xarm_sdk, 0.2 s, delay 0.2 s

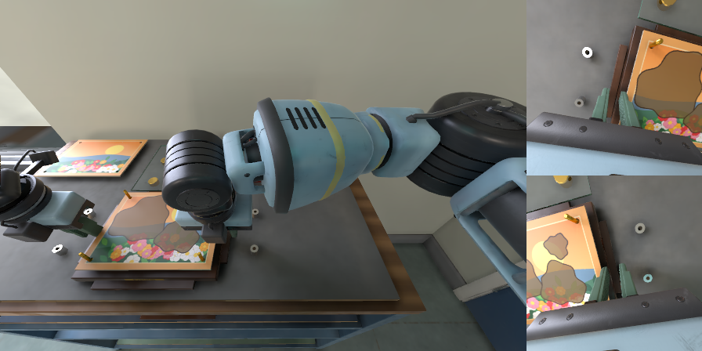R 418 74 48, 21 1 -98, 1 -100 -1, 19. L 419 354 47, 19 -2 -98, -1 -100 2, 19. Base. Head 0 44. Camera 220 0 396, 72 0 -69, 0 -100 0
right.set_servo_cartesian([418.4, 74.2, 47.9, -179.7, -11.9, 0.3])
right.set_gripper_position(148)
left.set_servo_cartesian([419.1, 353.5, 47.3, 179.0, -10.9, -0.3])
left.set_gripper_position(146)
base.move(0.0, 0.0, 0.0)
head.move(-0.1, 44.0)

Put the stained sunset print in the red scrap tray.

right.set_servo_cartesian([418.4, 78.5, 47.9, -179.4, -11.9, 0.3])
right.set_gripper_position(155)
left.set_servo_cartesian([419.0, 348.2, 47.5, 178.9, -10.9, -0.3])
left.set_gripper_position(155)
base.move(0.0, 0.1, 0.0)
head.move(-0.2, 44.0)
